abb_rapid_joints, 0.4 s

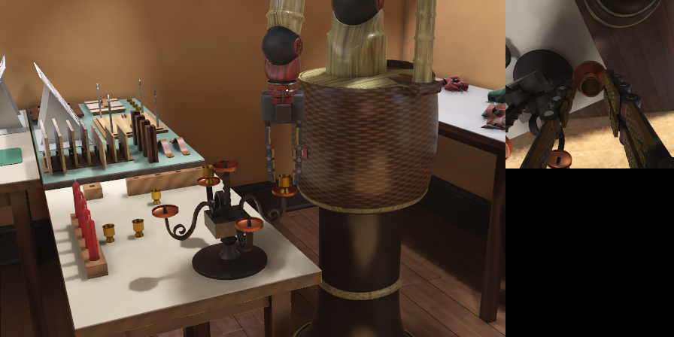R joints -32 7 47 109 0 17 -31, 369 210 952, 0 0 -100, -89 46 0, 39. Torso joints 365. Base. Camera 958 1289 1378, -41 -86 -32, -90 44 -3
MoveAbsJ [-31.6,7.3,47.0,108.9,0.3,16.8,-31.2], vmax, fine, tool0;
g_MoveTo 38.9;
Set_torso [364.8];
Set_base [0.0,0.0,0.0];

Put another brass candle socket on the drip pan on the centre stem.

MoveAbsJ [-26.3,2.5,44.7,111.9,0.3,20.4,-36.5], vmax, fine, tool0;
g_MoveTo 43.9;
Set_base [-0.1,0.0,0.0];
